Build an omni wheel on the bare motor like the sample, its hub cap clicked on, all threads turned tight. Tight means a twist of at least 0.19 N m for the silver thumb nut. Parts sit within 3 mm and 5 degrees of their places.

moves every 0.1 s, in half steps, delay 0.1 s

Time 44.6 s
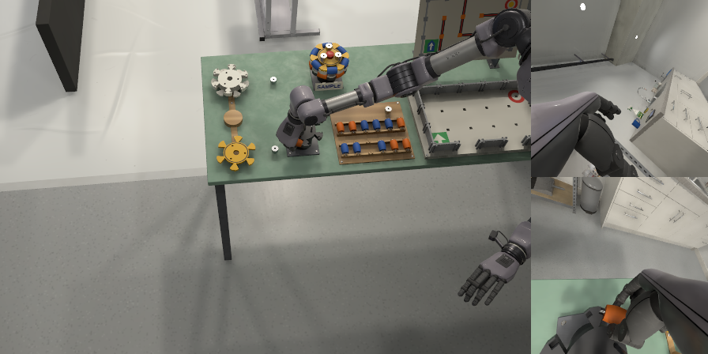C559 R530914536516591537447540425012t515526624i522562626m505543569r489540561l473538556e609835540 L643863380456565438564571530096t515512623i526395624m505394625r484394622l460398603e757857444

R499504498
R501508498
R502510499t501506499
R502500499t501508499i500496499r500500499
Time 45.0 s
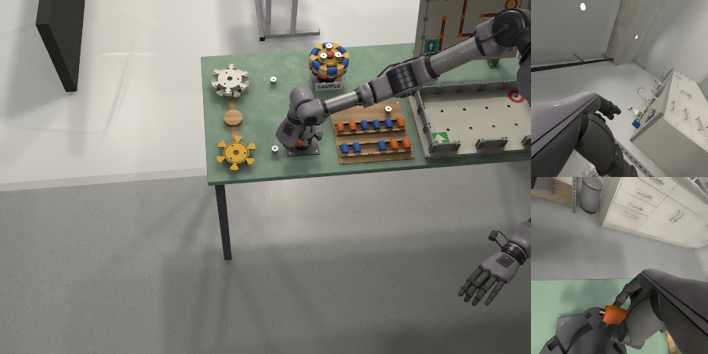C559 R530914535516591537447540425013t515525624i522562626m505543569r489540562l473538556e609835540 L643863380456565438564571530096t515512623i526395624m505394625r484394622l460398603e757857444

Rt501509499i500496499m500500499r500501499l500500499
Rr500501498
Rm500500498
hold
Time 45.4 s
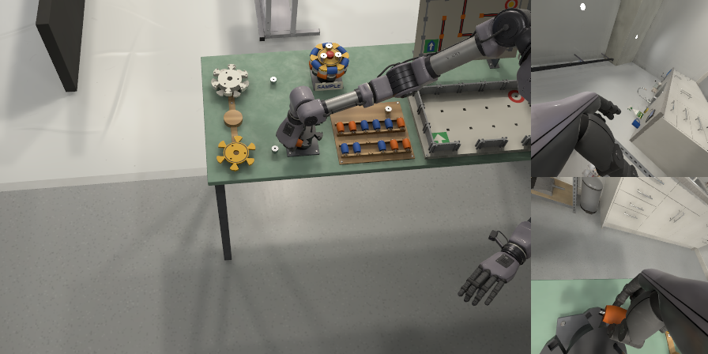C559 R530914535516591537447540425012t514526625i522562626m505543569r488541561l473538555e609835540 L643863380456565438564571530096t515512623i526395624m505394625r484394622l460398603e757857444

Rl500501499
Rt502506499i500496499
R502500499t502505499m500500501r500500501l500500501
Ri500497499m500500502
R502502499t502504499m500500503r500499502l500499502
R501506498t501503499i500497499r500499502
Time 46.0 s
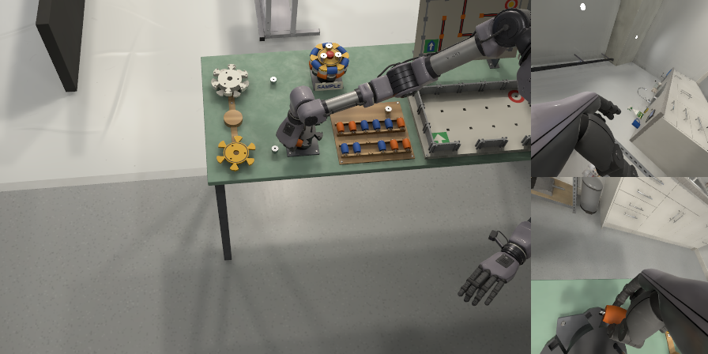C559 R530914535516591537447540425012t514526625i522562626m505543568r488541561l473539555e610835540 L643863380456565438564571530096t515512623i526395624m505394625r484394622l460398603e757857444

R501508498m500500502r500499502l500500502
R502510499
R502500499t502510499i500494499l500500501
Rt502514498i499492498m500500497r500501498l500500498
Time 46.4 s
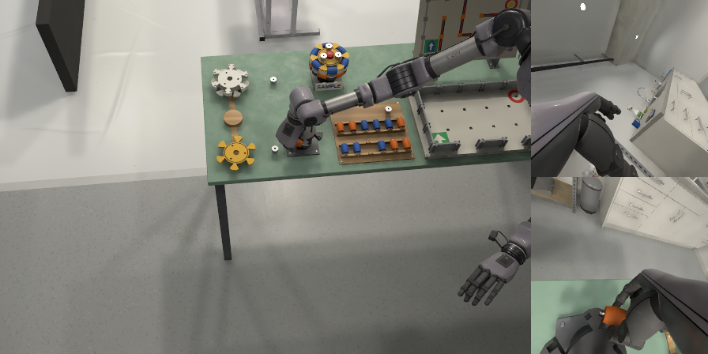C559 R530914535516591537447540425014t515524624i522561626m505543571r489540563l473538557e609835539 L643863380456565438564571530096t515512623i526395624m505394625r484394622l460398603e757857444

Rt502514497i499492497r500500497
R502502499i499490497m500500497r500500497
Rm500500497r500500497l500500498
Rt503512498m500500497r500501497l500500498
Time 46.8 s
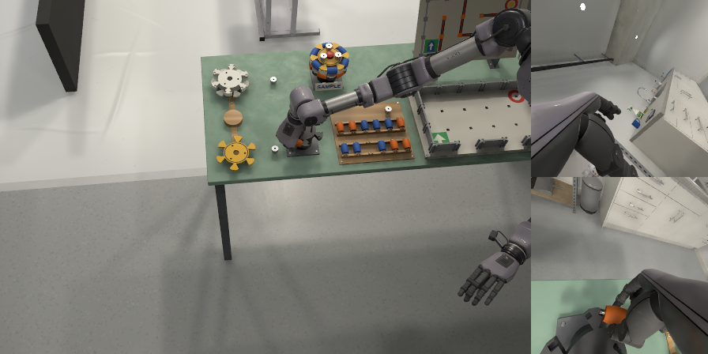C559 R530914535516591537447540425011t514526624i522561626m505543568r489540560l473538555e609835540 L643863380456565438564571530096t515512623i526395624m505394625r484394622l460398603e757857444

R502502499500502500500t503509498i499492497m500500497
R500504500510510497500t503507499i500494498m500501498r500501499l500501498
R501504502519518494500t503506499i500495498m500501500r500501501l500501499
R498504501527522492500t502505499i499496499m500500503r500500502l500500501
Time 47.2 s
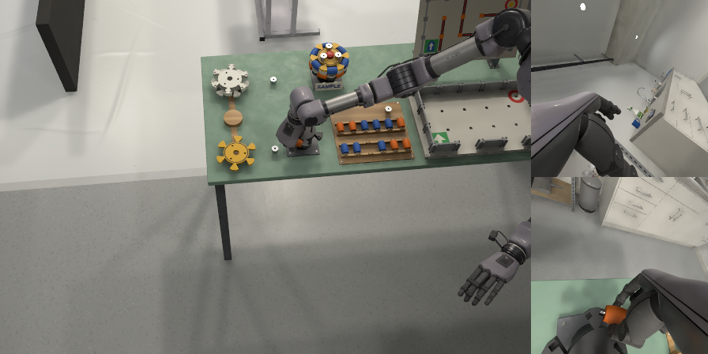C559 R530914535518590539446542428011t514527624i522562626m505544565r488542558l473538553e609835539 L643863380456565438564571530096t515512623i526395624m505394625r484394622l460398603e757857444

R499502502527522492500t502505499m500500504r500499503l500499502
R498502499517514495500t501504499i500496499m500499504r500499503l500499503
R499502498508506498500m500500503r500499503l500500503
R499504498i500496499m500500503
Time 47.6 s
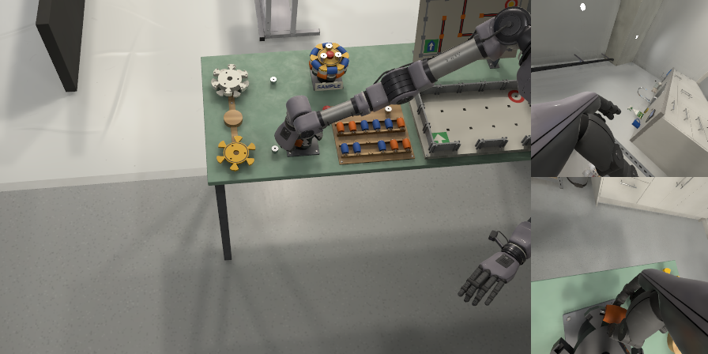C559 R531914536529582549439555443012t515526624i522563626m505544568r488541560l473538555e603827528 L643863380456565438564571530096t515512623i526395624m505394625r484394622l460398603e757857445

R499504498t501503500r500500502l500500502
Rt502504500m500500502
R500502500r500500501
Rt502505499
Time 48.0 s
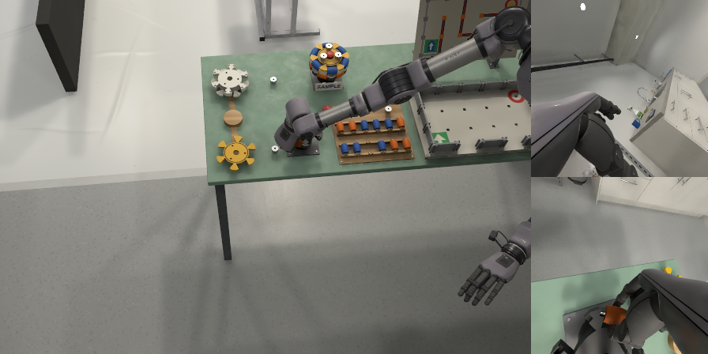C559 R531915536529582550439556444013t514525625i522562626m505544571r489541563l473538557e600824525 L643863380456565438564571530096t515512623i526395624m505394625r484394622l460398603e757857445

hold
Rt501503499i500498499
Rt500501500i500499500
Rt500500501i500501500
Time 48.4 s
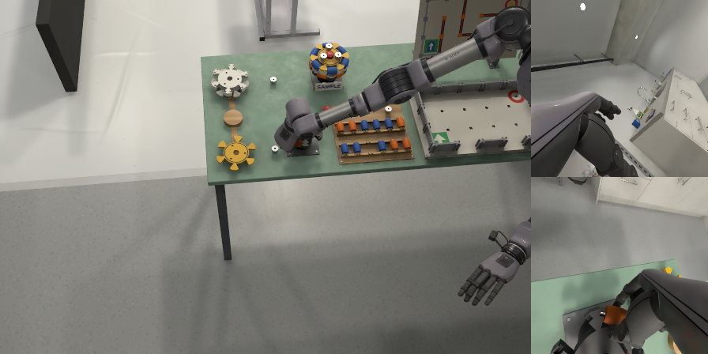C559 R531915536529581550439556444013t514525625i522562626m505544572r489541563l473538558e600824525 L643863380456565438564571530096t515512623i526395624m505394625r484394622l460398603e757857444

Rt500499500
Ri500501500
Rt500499500i500501500
Rt500497500i500503500
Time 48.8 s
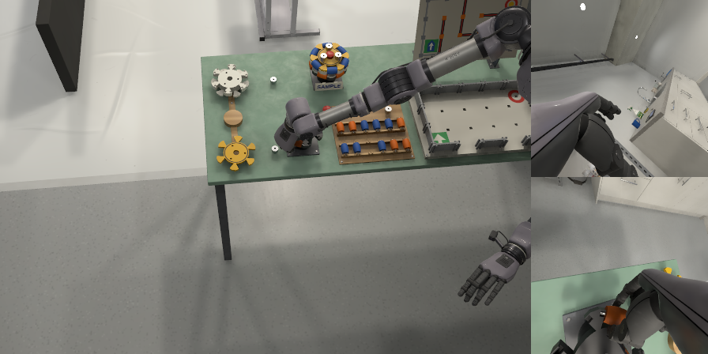C559 R531915536529582550439556444015t514524625i522563626m505544572r489541563l473538558e600824525 L643863380456565438564571530096t515512623i526395624m505394625r484394622l460398603e757857444

Rt501494500i501507500r500500501
Rm500500501r500500502l500500501
Rt501498500m500500502
R500500500t500502500l500499502
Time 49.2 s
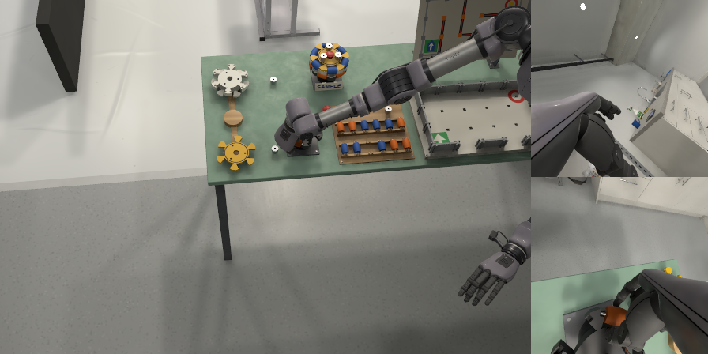C559 R531915536529582550439556444022t515519625i522569626m505544572r489541564l473538558e600824525 L643863380456565438564571530096t515512623i526395624m505394625r484394622l460398603e757857444

Rt500504500
Rm500500501
Ri500499499r500499501
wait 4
R499498502490500503500
R501494502481500508500
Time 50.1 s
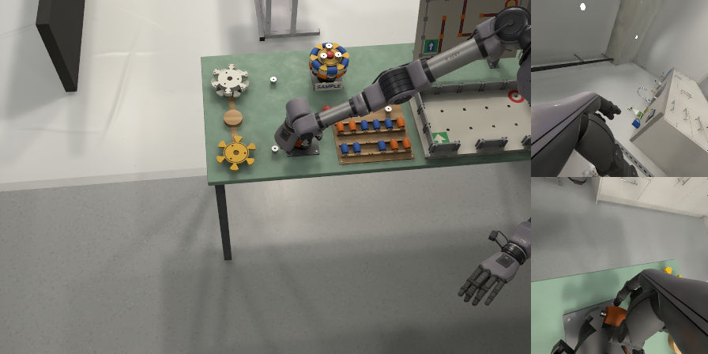C559 R531915536529582550439556444020t515522625i522570625m505544574r489540566l473537560e600824525 L643863380456565438564571530096t515512623i526395624m505394625r484394622l460398603e757857444

R504494505476500509500
R503494503472500510500
R501478502476500509500
R502454501t500501499
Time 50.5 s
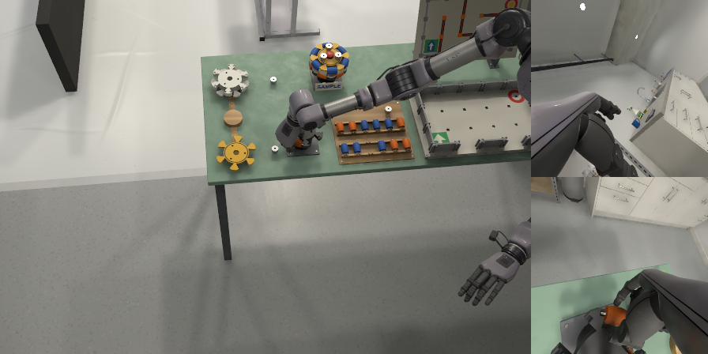C559 R531914536524590537436543436020t515522625i523570625m505544574r489540566l473537560e609835538 L643863380456565438564571530096t515512623i526395624m505394625r484394622l460398603e757857444

R512438505494492502500
R530430510494476502500
R563446523492458502500
R595474532490444503500
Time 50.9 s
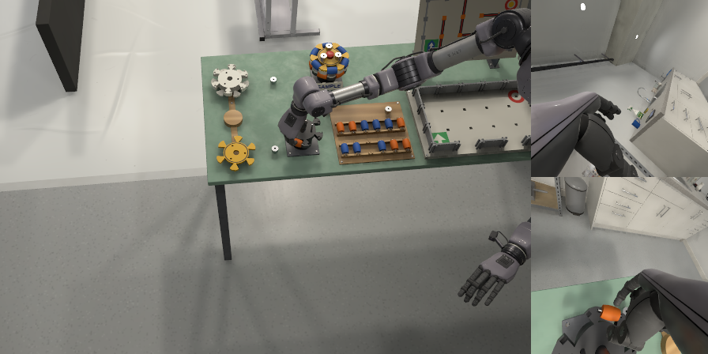C559 R533903537518593532440537429019t515523624i523570625m505544574r489540566l473537560e616838553 L643863380456565438564571530096t515512623i526395624m505394625r484394622l460398603e757857444

R613500535490436501500
R615512537487432500500
R608518535487434498500
R607518537487432498500
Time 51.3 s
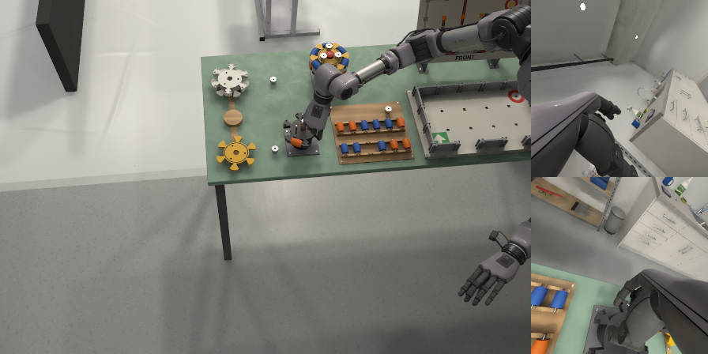C559 R553901543502595531474531408019t515523624i523570625m505544574r489540566l473537560e630835580 L643863380456565438564571530096t515512623i526395624m505394625r484394622l460398603e757857444

R600520535486434496500
R598518536486434494500
R598518536488432493500
R596518536489432493500
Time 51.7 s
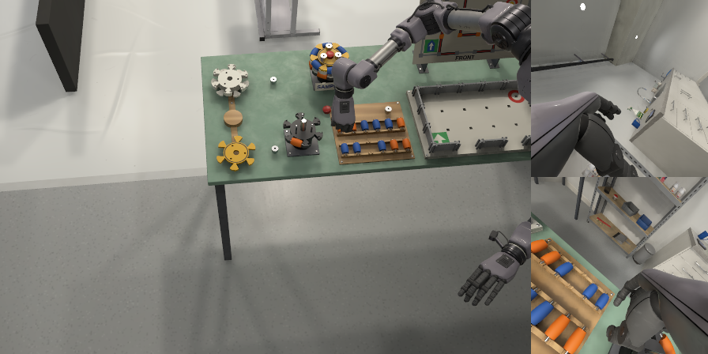C559 R574905550491597521521522405019t515523624i523570625m505544574r489540566l473537560e636821598 L643863380456565438564571530096t515512623i526395624m505394625r484394622l460398603e757857444

R596520534489432491500
R598520536490432488500
R599518537492432488500
R601520537495432489500
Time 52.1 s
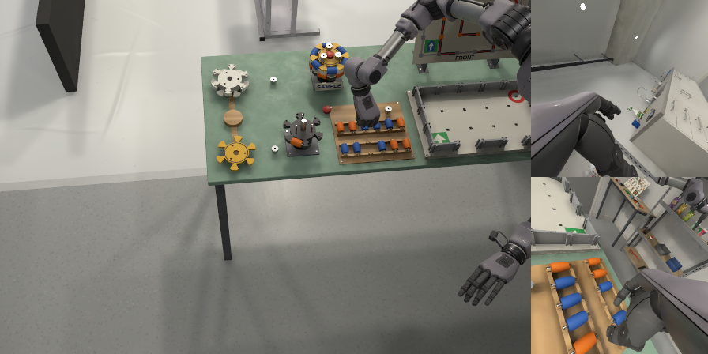C559 R594909557489599509564514425019t515523624i523570625m505544574r489540566l473537560e638813604 L643863380456565438564571530096t515512623i526395624m505394625r484394622l460398603e757857444

R605522538495432489500
R607524537496434487500
R603528536499438488500
R593534531501446489500
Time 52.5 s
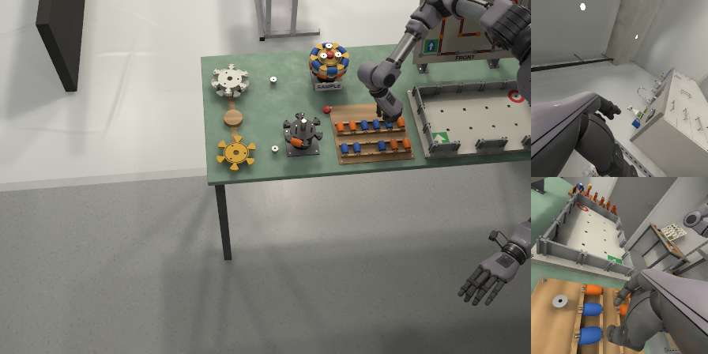C559 R616913564494600501593506463019t515523624i523570625m505544574r489540566l473537560e646814606 L643863380456565438564571530096t515512623i526395624m505394625r484394622l460398603e757857444

R570540525502460491500
R537540512501478496500
R512530505
R502516501
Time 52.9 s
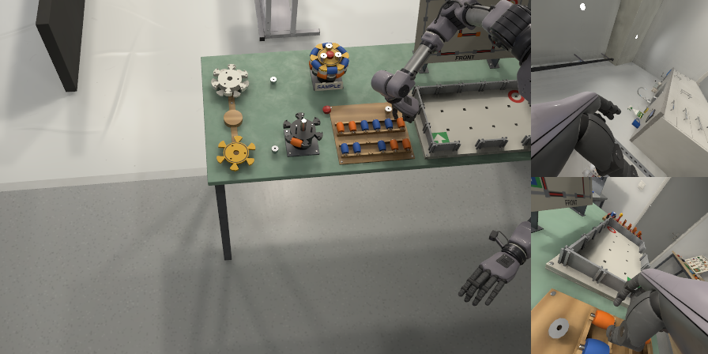C559 R631920569500600499600500492019t515523624i523570625m505544574r489540566l473537560e660825603 L643863380456565438564571530096t515512623i526395624m505394625r484394622l460398603e757857444

hold
hold
hold
hold
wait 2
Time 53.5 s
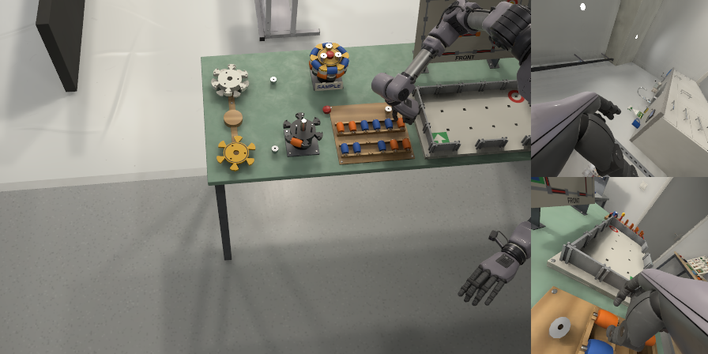C559 R631922569500600500600500492019t515523624i523570625m505544574r489540566l473537560e662827601 L643863380456565438564571530096t515512623i526395624m505394625r484394622l460398603e757857444

R500514500
R499528502
R500534500
R500530500
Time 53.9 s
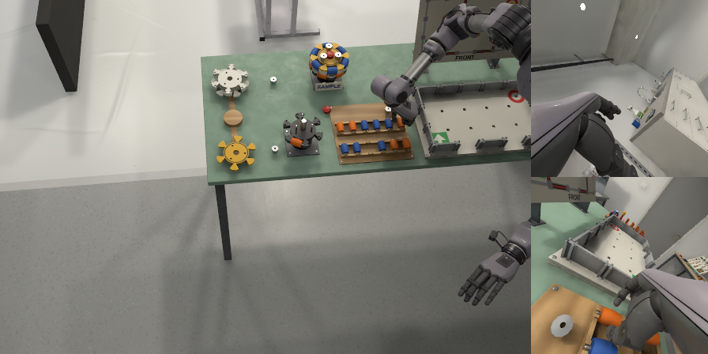C559 R631926569500600500600500492019t515523624i523570625m505544574r489540566l473537560e663830599 L643863380456565438564571530096t515512623i526395624m505394625r484394622l460398603e757857445

R500518500
hold
hold
hold
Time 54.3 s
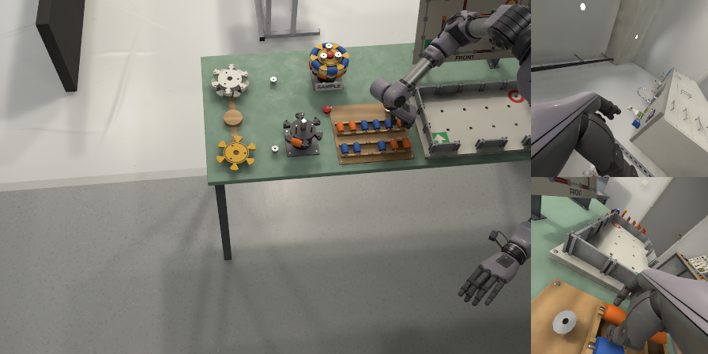C559 R631929569500600500600500492019t515523624i523570625m505544574r489540566l473537560e664834595 L643863380456565438564571530096t515512623i526395624m505394625r484394622l460398603e757857444

Rt500503500i499496500
hold
Rt500503500
Rt500503500i499496500
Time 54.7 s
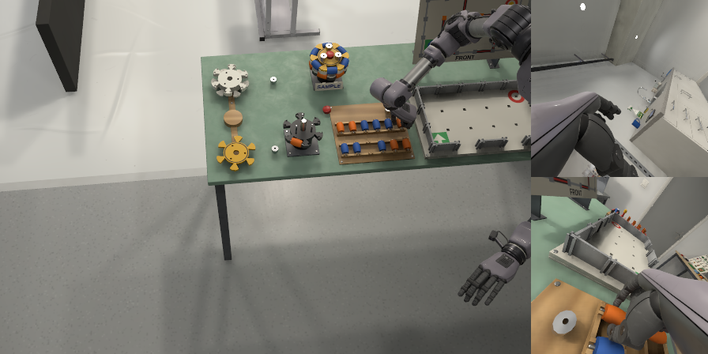C559 R631929569500600500600500492015t515525624i522566625m505544574r489540566l473537560e664834595 L643863380456565438564571530096t515512623i526395624m505394625r484394622l460398603e757857444

hold
Rt500499500i500501500
Rt501503500i500496499m500500499r500500499l500500499
Rt501508498i499491497m500500497r500500497l500500498
Rt501512497i499488496l500500497
Rm500500497r500500497
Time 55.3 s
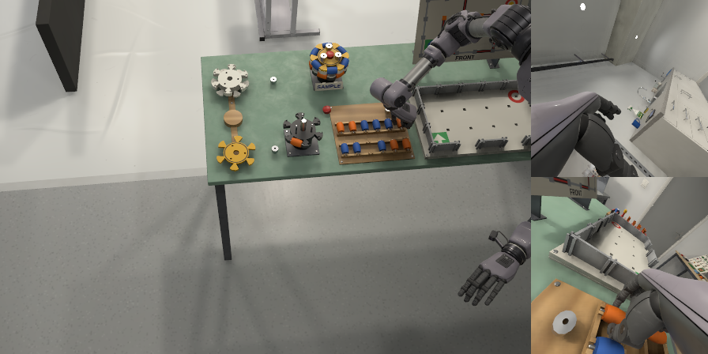C559 R631929569500600500600500492013t515527624i522564625m505544573r489540565l473537559e664834595 L643863380456565438564571530096t515512623i526395624m505394625r484394622l460398603e757857444

R500498500t501512497i499488496m500500497r500500497l500500497
R500494500m500500497r500500497
R498478501m500500497r500500497l500500498
R494460500i499489497m500500497r500500497l500501498
